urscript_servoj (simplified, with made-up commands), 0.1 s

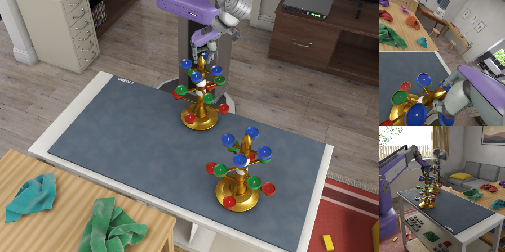R joints -50 102 127 -38 -108 94, 512 373 310, 0 0 -100, 58 -81 0, 8, tips 15 26 122, 15 67 123, 7 32 70, -8 28 65, -17 31 56. Torso joints 686. Base. Camera 1417 889 1163, -55 -35 -76, -53 85 0
servoj([-0.8670, 1.7781, 0.127, -0.6603, -1.8847, 1.6382])
rq_move(232)
set_thumb([0.015, 0.026, 0.122])
set_index([0.015, 0.067, 0.123])
set_middle([0.007, 0.032, 0.070])
set_ring([-0.008, 0.028, 0.065])
set_little([-0.017, 0.031, 0.056])
set_torso([0.686])
set_base([0.000, 0.000, 0.0000])

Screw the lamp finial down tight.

servoj([-0.8496, 1.8005, 0.072, -0.6081, -1.5906, 1.2079])
set_index([0.016, 0.067, 0.123])
set_ring([-0.008, 0.029, 0.064])
set_little([-0.017, 0.031, 0.058])
set_base([0.000, 0.000, -0.0001])
